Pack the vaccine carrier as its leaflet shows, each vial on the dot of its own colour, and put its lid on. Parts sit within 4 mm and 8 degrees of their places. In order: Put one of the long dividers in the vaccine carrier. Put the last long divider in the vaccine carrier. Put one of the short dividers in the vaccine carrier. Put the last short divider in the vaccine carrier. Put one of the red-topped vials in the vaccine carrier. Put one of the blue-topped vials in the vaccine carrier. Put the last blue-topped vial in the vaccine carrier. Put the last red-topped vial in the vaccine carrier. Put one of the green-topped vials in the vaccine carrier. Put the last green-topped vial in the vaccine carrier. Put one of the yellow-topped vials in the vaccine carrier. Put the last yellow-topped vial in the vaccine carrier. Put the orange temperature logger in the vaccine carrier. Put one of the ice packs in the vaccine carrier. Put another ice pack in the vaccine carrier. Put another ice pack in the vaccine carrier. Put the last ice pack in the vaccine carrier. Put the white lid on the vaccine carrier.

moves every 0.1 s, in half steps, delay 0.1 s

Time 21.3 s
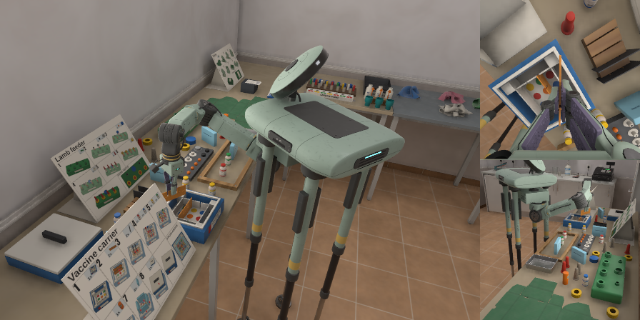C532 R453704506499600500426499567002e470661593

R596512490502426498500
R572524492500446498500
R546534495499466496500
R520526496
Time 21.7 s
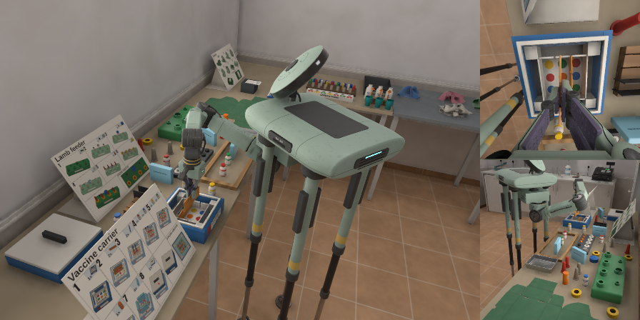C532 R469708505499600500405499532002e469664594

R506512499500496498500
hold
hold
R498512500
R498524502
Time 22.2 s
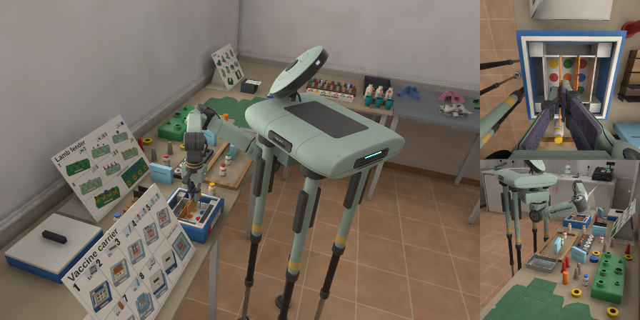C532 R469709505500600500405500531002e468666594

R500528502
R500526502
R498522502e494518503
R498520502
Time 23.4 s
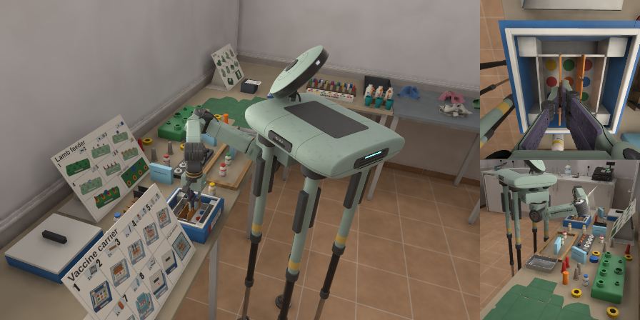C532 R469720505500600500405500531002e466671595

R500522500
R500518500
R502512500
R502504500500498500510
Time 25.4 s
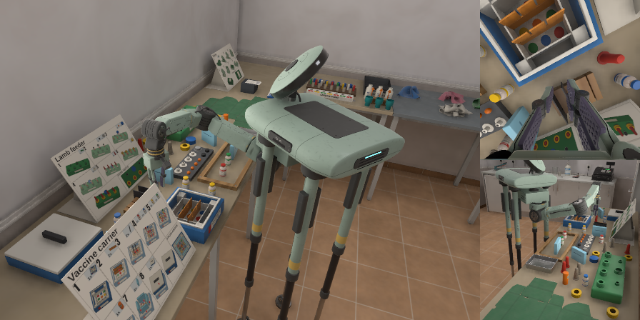C532 R427708523501600499439500421024e468670599

R424514531500438502500e492508489
R451522520500458502500e499494494
R476514511500478502500e502492500
R493506503500492502500
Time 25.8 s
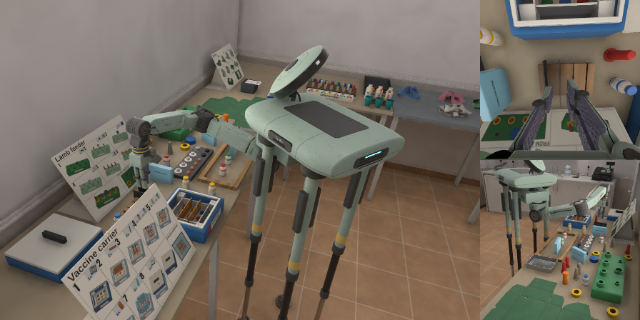C532 R415711527501600499468500405024e467671598

hold
hold
R500532500
R498560500
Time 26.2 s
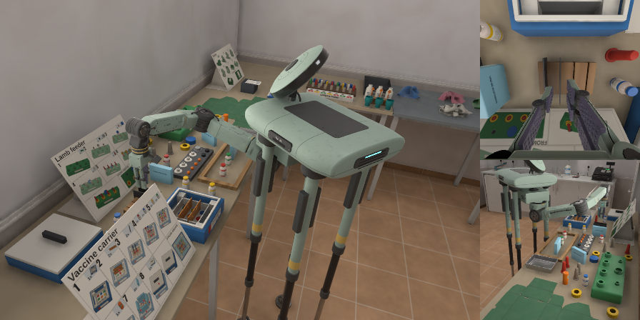C532 R415715527500600500469500405024e467672598

R498564500
R500546498500500500476
R502524498
hold
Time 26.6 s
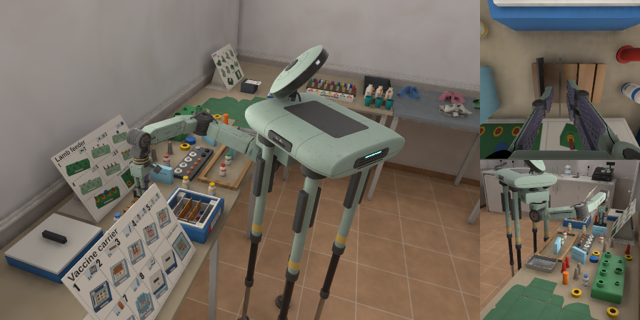C532 R415723527500600500469500405018e467677600

hold
hold
hold
hold
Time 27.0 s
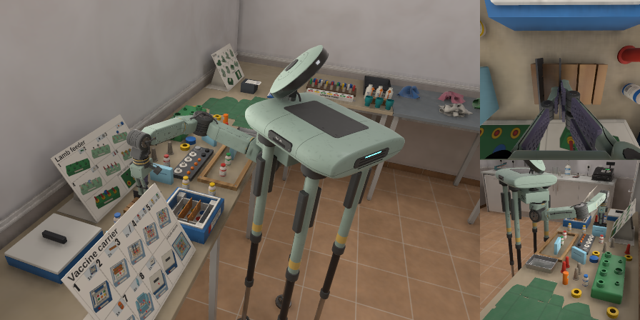C532 R415723527500600500469500405002e467677600

hold
R500494500
R500466500
R502436500
R513418495
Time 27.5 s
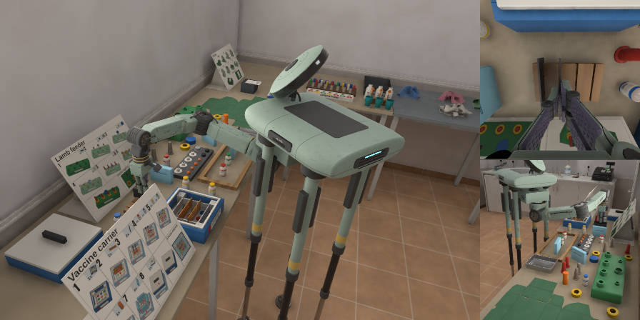C532 R415717527500600499468500405002e467674599

R531416490
R559432481
R586454471
R604476466
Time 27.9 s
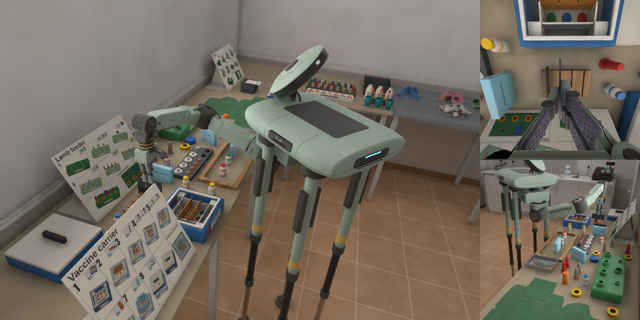C532 R427702523500600500469499405002e470666599

R607488465
R613496462
R615500462500498498500
R609506465
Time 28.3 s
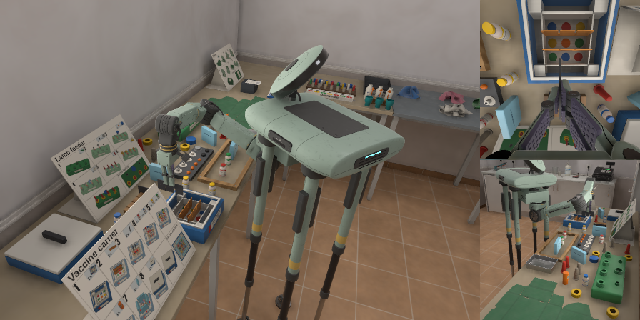C532 R450701516499600500469500405002e472662601

R600512467
R571524476
R542532486
R517526495
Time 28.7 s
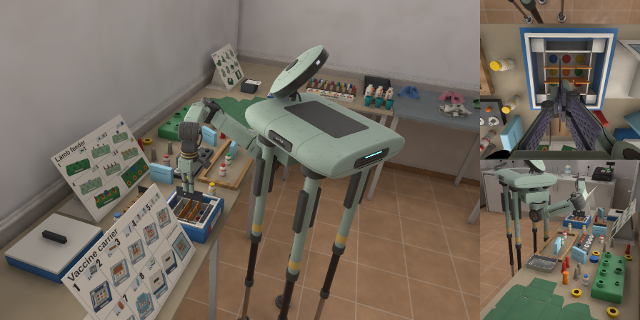C532 R465705511499600500469500405002e472661600

hold
R500502498
hold
hold
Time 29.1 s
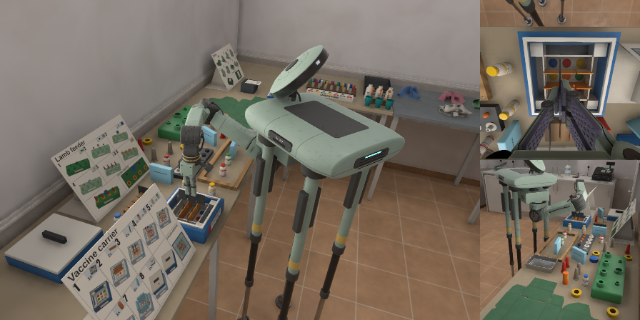C532 R466706511500600500469500405002e472661600

hold
R500510500
R500522500
R500524502
R500520502
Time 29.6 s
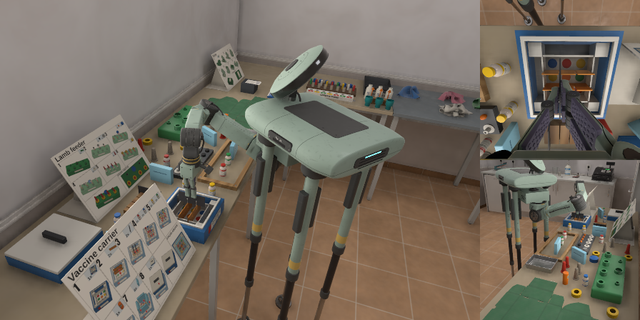C532 R466710511500600500469500405002e472663600

R500520500
R500526500
R500528500
R500526500
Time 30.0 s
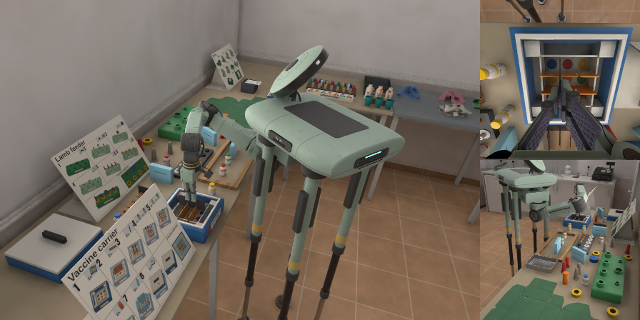C532 R466715511500600500469500405002e471665601

R500516500
hold
R500500500
hold
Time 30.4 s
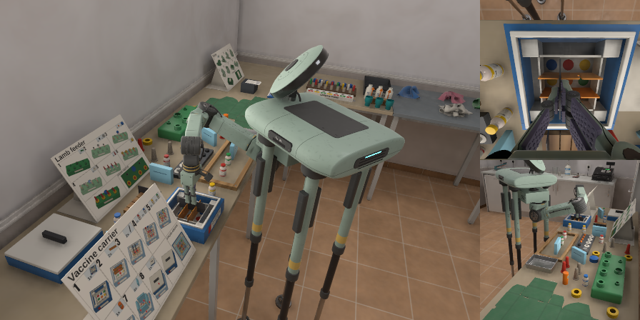C532 R466717511500600500469500405002e471666601

R500502500
R500510500
R500518500
R500514500
R500506500500500500510
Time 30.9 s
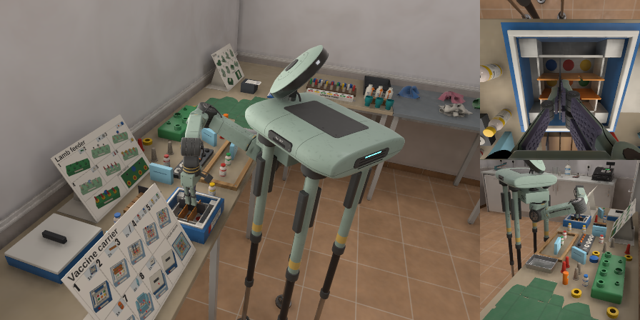C532 R466720511500600500469500405002e470667601

R500500500500500500508
hold
hold
R500496500
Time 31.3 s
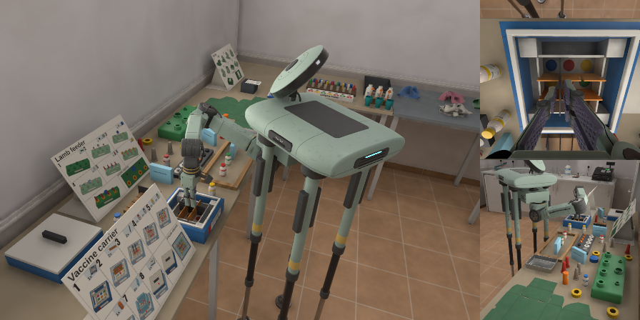C532 R466719511500600500469500405013e470667601

R494470503
R485442509500500500510
R453440523
R422462539
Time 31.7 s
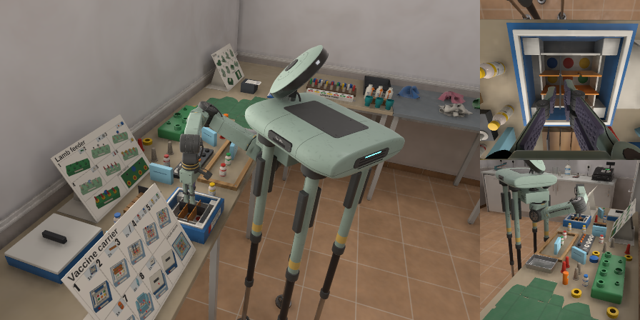C532 R464712512500600500470500405015e472664602

R398482554
R397496556
R393500557
R392500555502502502500
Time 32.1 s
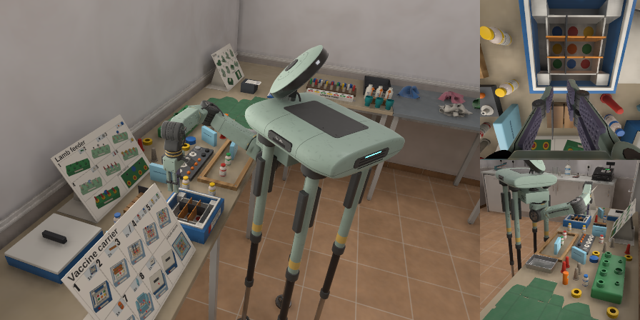C532 R443708523501600499469500405024e473667606

R394502555
R402504551
R426514540500500502500
R452522525
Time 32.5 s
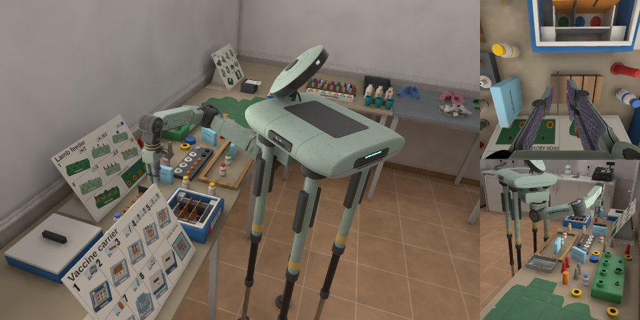C532 R422708534501600500468500405024e471670606

R476518511
R492506501
hold
hold
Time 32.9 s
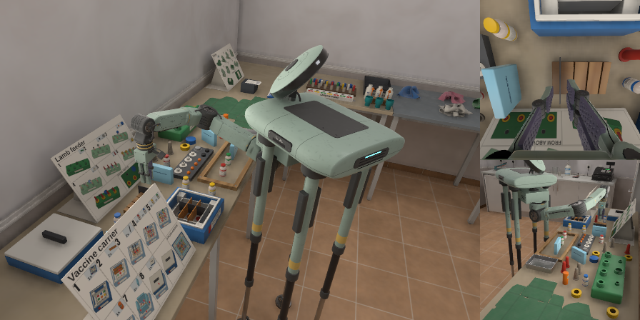C532 R418711536500600500468500405024e471671606

R500532500
R500560500
R500564500
R500546500500500500476
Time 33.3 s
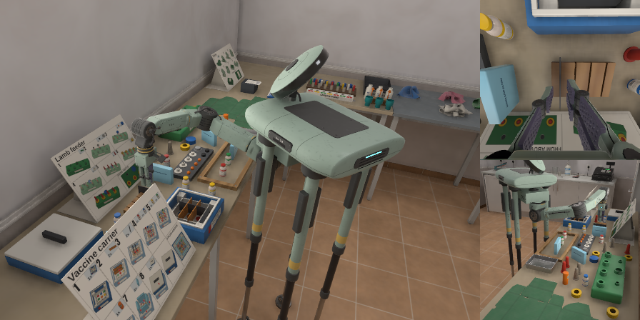C532 R418719536500600500468500405024e470675607

R500524500
hold
hold
hold
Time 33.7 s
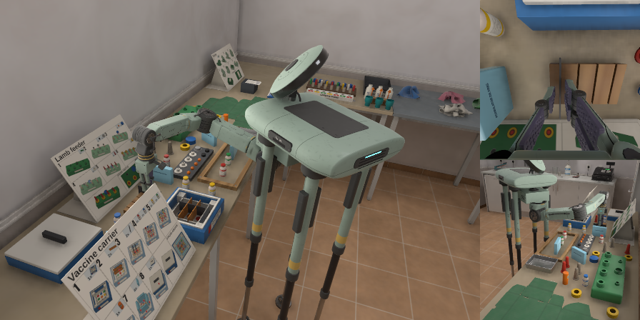C532 R418723536500600500468500405005e470677608

hold
hold
hold
R500494500
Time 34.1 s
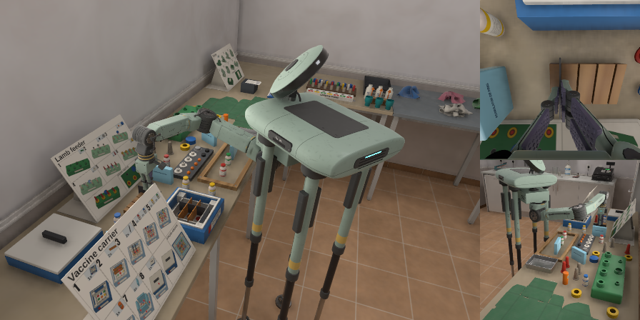C532 R418723536500600500468500405002e470677608

R500466500
R502434498
R514412489
R530414476
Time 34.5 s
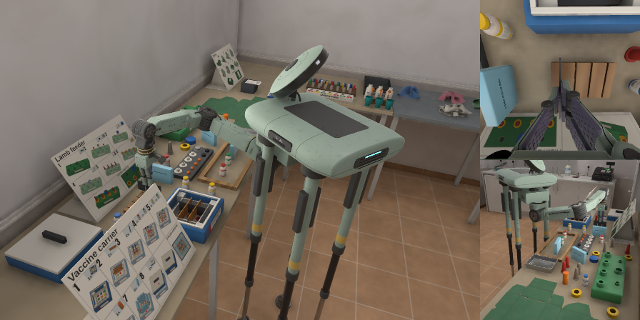C532 R419712535500600500468500405002e471671606

R555434457
R576456441
R591478432
R594490427500498498500
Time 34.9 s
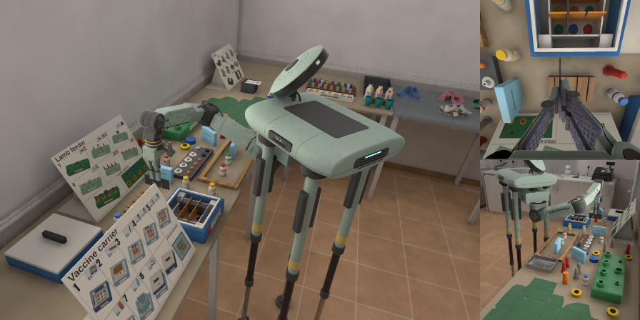C532 R436701522499600501468500405002e472664602

R598498424
R598500424
R598504426
R589510432
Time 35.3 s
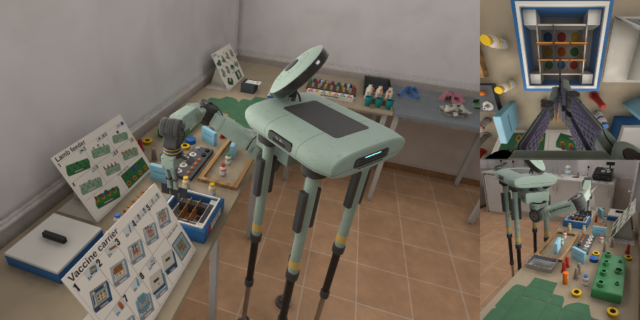C532 R454701509499600501469500405002e471660595

R562524452
R538534473
R514526489
hold
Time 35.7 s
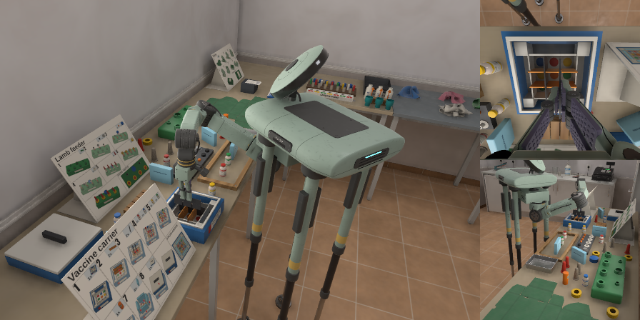C532 R463706502500600501469500405002e469660591

R500500500
hold
R500502500
R500512500
R498520500
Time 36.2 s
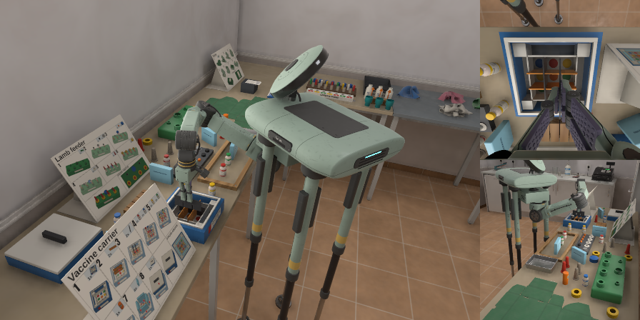C532 R463707502500600500469500405002e469661591

R498522500
R498520500
R500522500
R500526500
